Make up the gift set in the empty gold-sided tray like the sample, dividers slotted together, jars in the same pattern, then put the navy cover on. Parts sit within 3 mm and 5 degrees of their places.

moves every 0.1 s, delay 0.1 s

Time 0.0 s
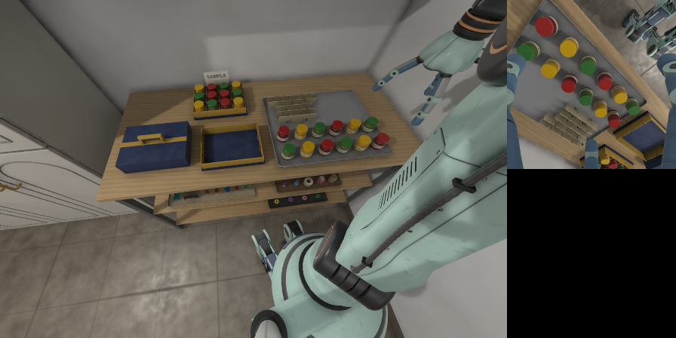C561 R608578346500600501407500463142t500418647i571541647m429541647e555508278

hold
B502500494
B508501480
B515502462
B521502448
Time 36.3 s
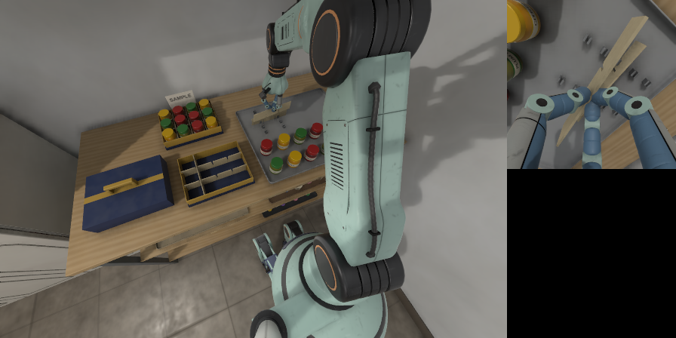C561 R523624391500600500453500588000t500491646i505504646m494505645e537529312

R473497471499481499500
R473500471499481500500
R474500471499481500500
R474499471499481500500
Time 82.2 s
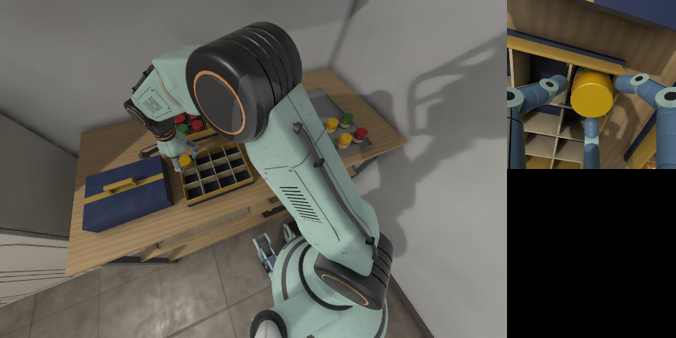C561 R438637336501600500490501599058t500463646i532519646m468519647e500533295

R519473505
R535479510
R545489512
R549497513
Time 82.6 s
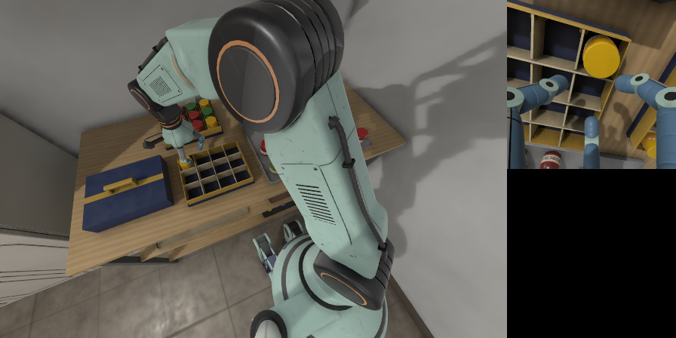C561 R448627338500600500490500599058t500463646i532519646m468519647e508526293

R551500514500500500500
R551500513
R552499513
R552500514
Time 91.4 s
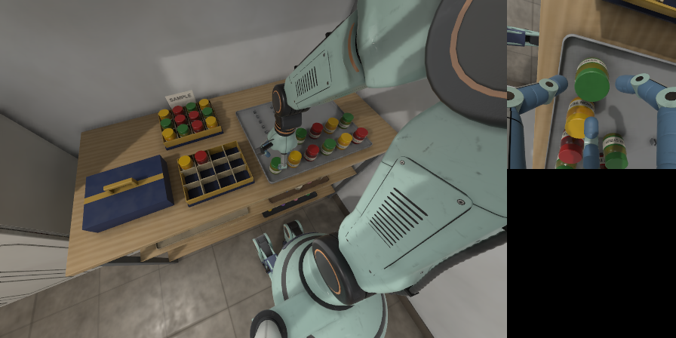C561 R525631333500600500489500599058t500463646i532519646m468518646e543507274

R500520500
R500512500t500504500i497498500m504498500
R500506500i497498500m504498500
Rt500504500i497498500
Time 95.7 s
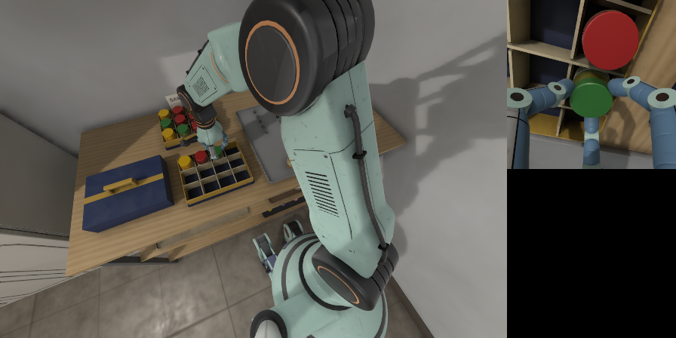C561 R466638347501600499489501599040t500472646i525514646m477514646e515525297

Rt500497500i503502500m498502500
Rt500495500i504502500m496503500
Rt500493500i506504500m493504500
Rt500495500i505503500
hold
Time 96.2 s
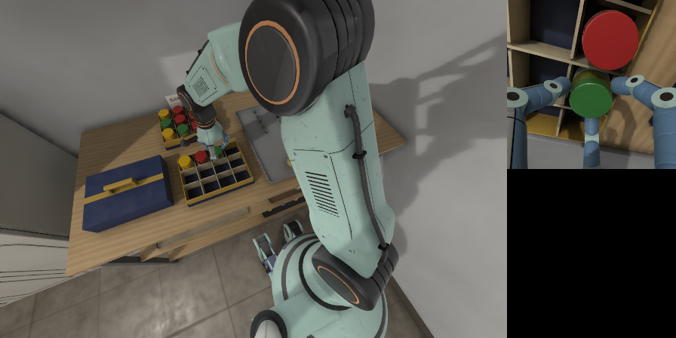C561 R466638347501600499489501599050t500466646i529516646m472517646e515525297

R500498500
R501487500
R504475500
R518472499
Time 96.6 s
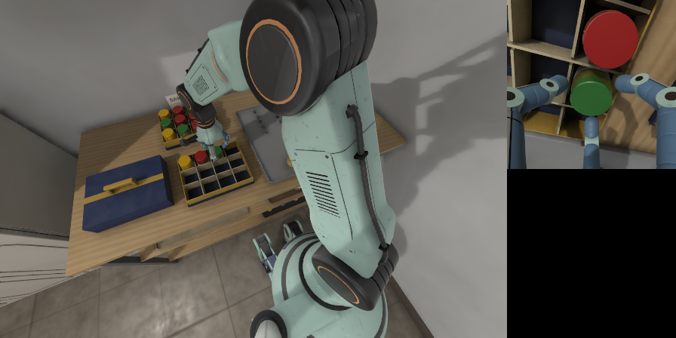C561 R466636347501600499489501599058t500463646i532518646m468519646e516525296

R533478498
R544488497
R549497496
R551500496
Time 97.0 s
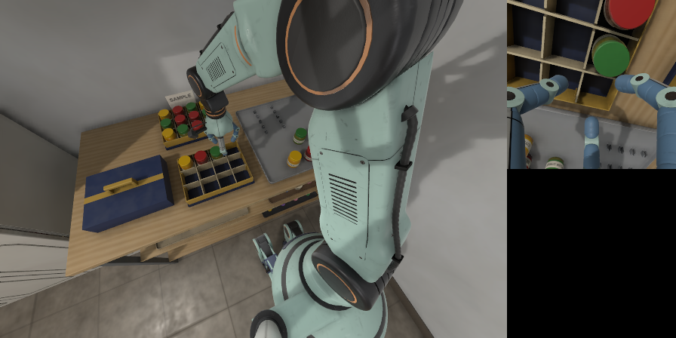C561 R479627346500600499489501599058t500463646i532518646m468519646e525517291

R552500496
R551500496
R552500496
R551500496500500500500
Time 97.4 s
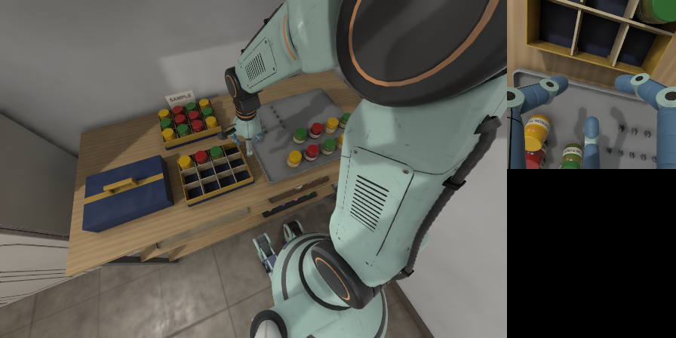C561 R498627345500600499489501599058t500463646i532518646m468519646e535512285

R551500496
R551500496
R550500497
R547500497
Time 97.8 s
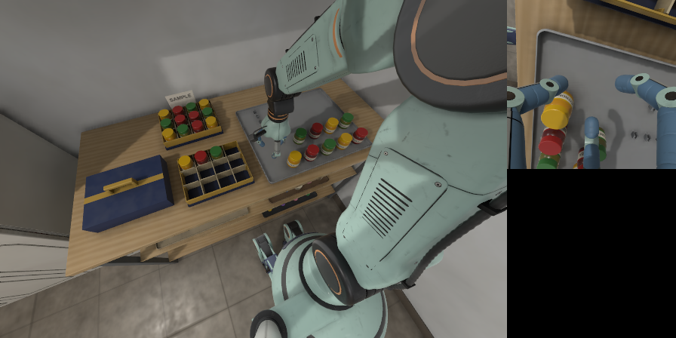C561 R523627342499600500489500599058t500463646i532518646m468519646e542509279

R543502497
R532507498
R522512498
R510509499
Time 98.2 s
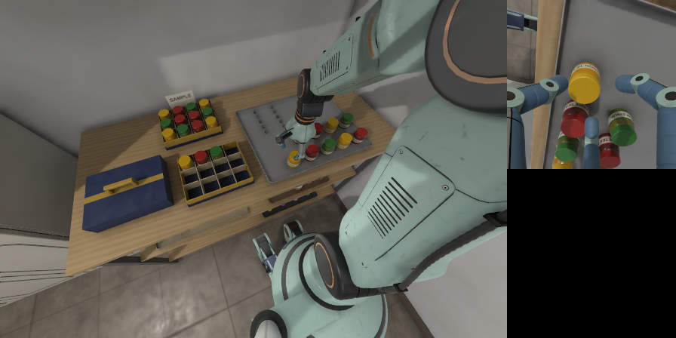C561 R541628341499600500489500599058t500463646i532518646m468519646e545508277

R503504500
R500500500501500500500
hold
R500500500500500500500
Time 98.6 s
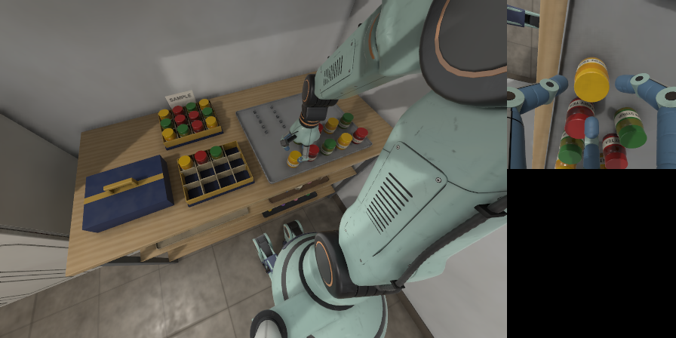C561 R544631340500600500489500599058t500463646i532518646m468519646e545508278

R500502501t500504500i496498500m504497500
R500511501
R500519500t500504500
R500519500t500504500i497498500m504498500
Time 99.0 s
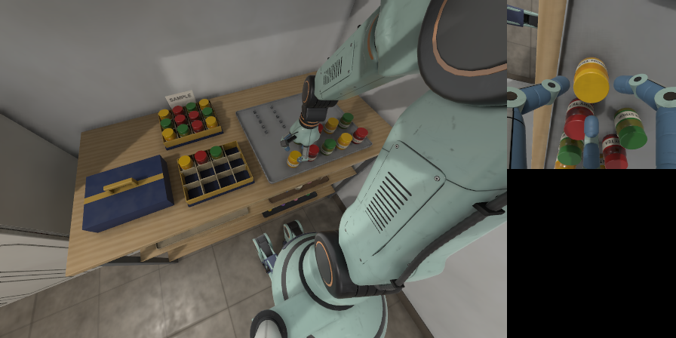C561 R544632341500600500489500599052t500466646i530517646m470517646e545509279

R500512500t500504500i497498500m504498500
R500506500t500504500i497498500m504498500
Rt500504500i497498500m504498500
Rt500499500i497498500m499500500
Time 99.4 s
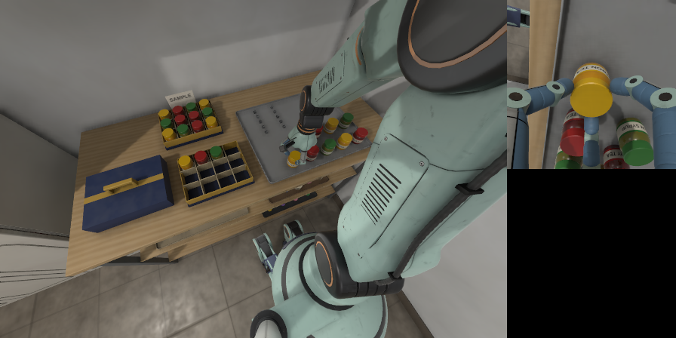C561 R544638341500600500489500599044t500470646i527515646m474515646e544510284

Rt500503499i496498499m504497499
Rt500509497i489494496m512493495
Rt500515494i483490492m519489491
Rt500515494i482490492m519489491
R500498500
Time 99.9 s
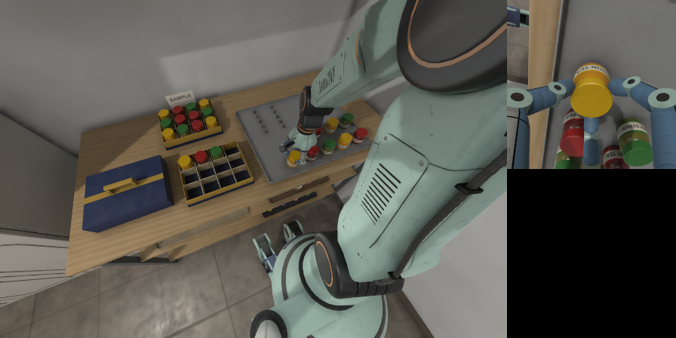C561 R544638341500600500489500599040t500472646i525514646m476514646e544510284

R500485500t500514495m518490492
R499470500
R495458501
R487455503
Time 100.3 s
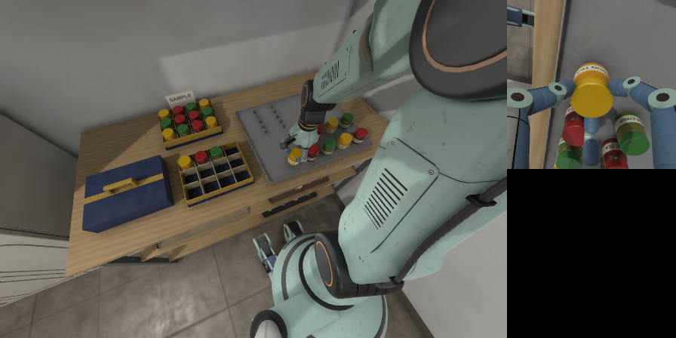C561 R544632341500600500489500599040t500472646i525514646m476514646e545509279

R471467506
R456483508
R448494509
R446498510500500500500
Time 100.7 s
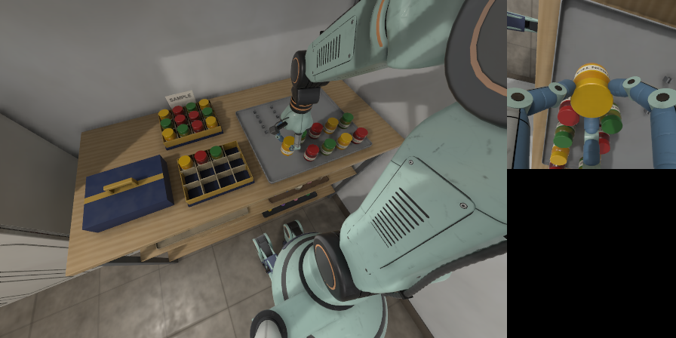C561 R532618343500600500489500599040t500473646i525514646m476514646e544507272

R447501510
R446501510
R446500510
R446500510
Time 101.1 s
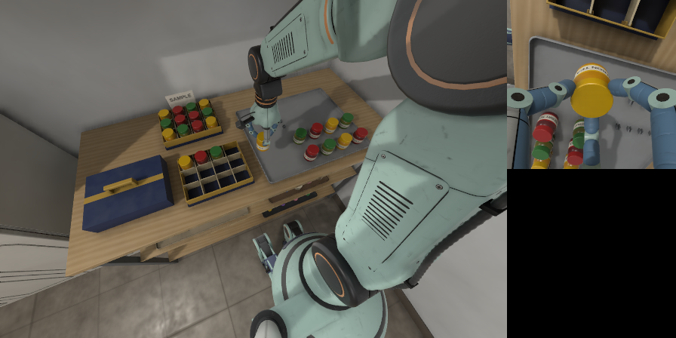C561 R509618347501600500489500599040t500473646i525514646m476514646e539510280

R449501509
R453503508
R465507506
R476510505
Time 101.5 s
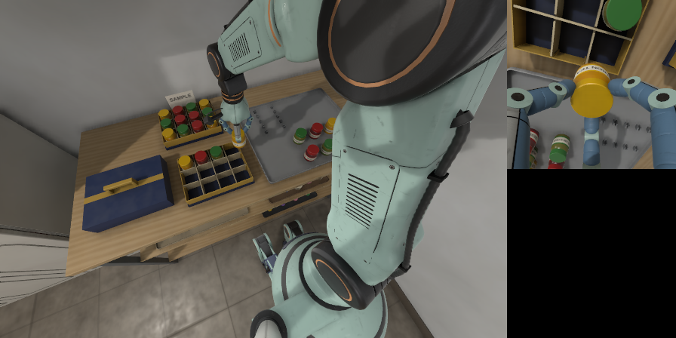C561 R487618351501600500489501599040t500473646i525514646m476514646e530515288

R487507503
hold
hold
hold
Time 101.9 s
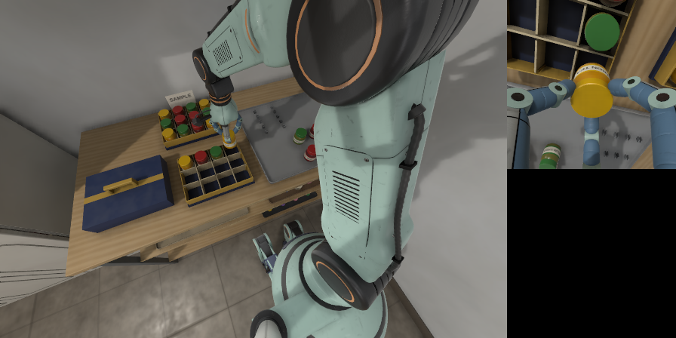C561 R480621353500600500489500599040t500473646i525514646m476514646e526518292

hold
R501514500
R501528499
R500535499
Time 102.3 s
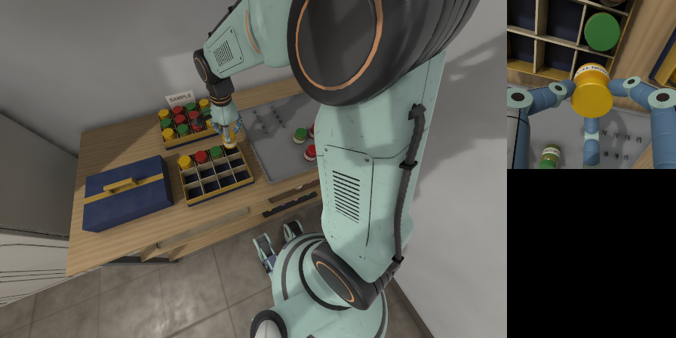C561 R480623353500600500489500599040t500473646i525514646m476514646e526518293

R500532500500499500500
R500524500
R500515500
R500507499
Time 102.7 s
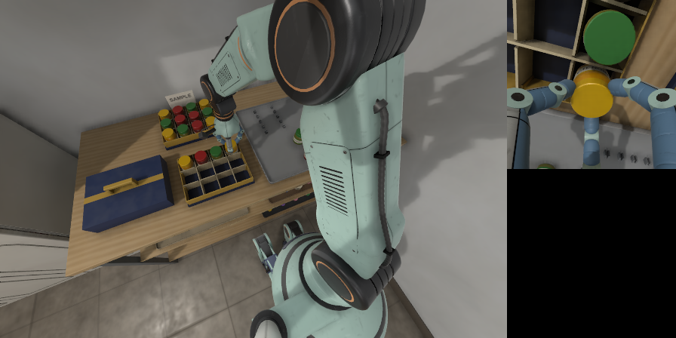C561 R481636353500600499489501599040t500473646i525514646m476514646e522522297

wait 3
Rt500507498i491494497m509494497
Rt500500499i499500500m501500500
Rt500498500i502501500m498501500
R500501500t500496500i503502500m497502500
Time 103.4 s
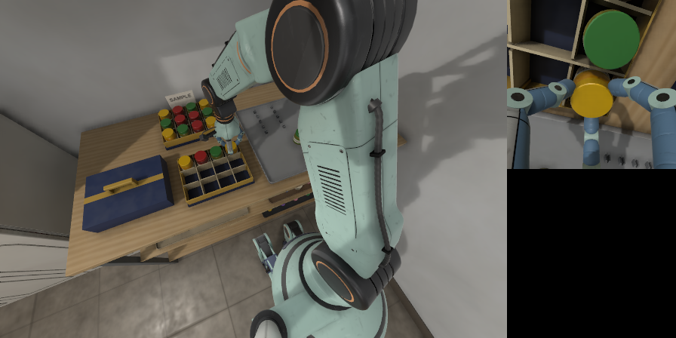C561 R480638353500600500489500599041t500472646i525515646m475514646e522523298

Rt500493500i506503500m494504500
Rt500493500i506503500m494504500
Ri504502500
Rm498501500
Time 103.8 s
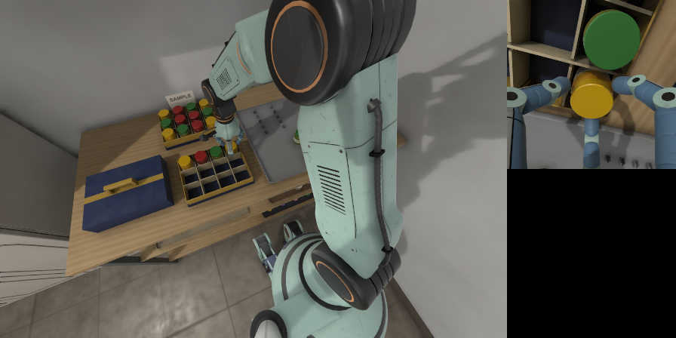C561 R480638353500600500489500599054t500465646i530517646m470518646e522523298

R501492501t500499500
R502477501t500500501
R513471503
R531475507
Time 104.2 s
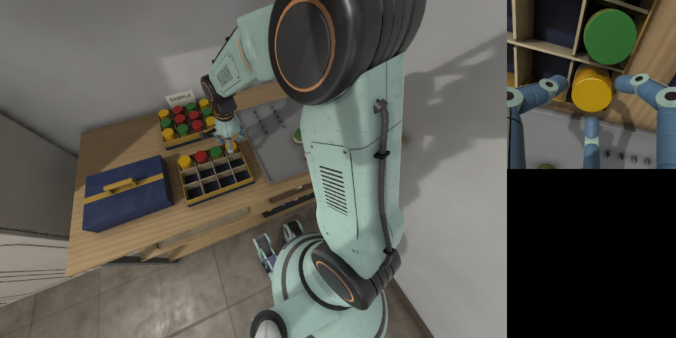C561 R481634353500600500489500599058t500463646i532518646m468519646e523521296

R545486512
R552495513i500500501
R554499513
R554500514
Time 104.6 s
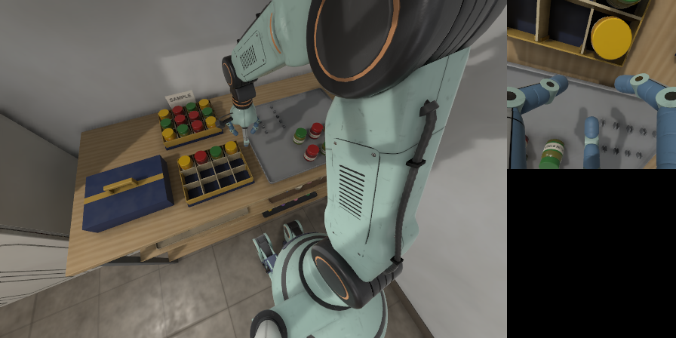C561 R498627357499600500489500599058t500463647i532518646m468519646e531517293

R554500513
R555500514
R554500513
R555500514500501499500
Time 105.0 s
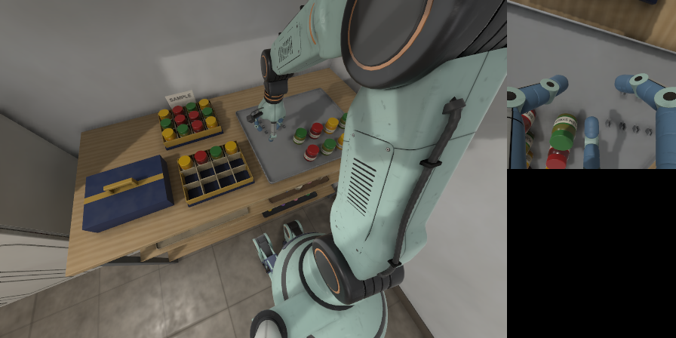C561 R522627362499600500488500599058t500463647i532518647m468519646e539515293

R553500513
R550501512
R543505510
R530511508
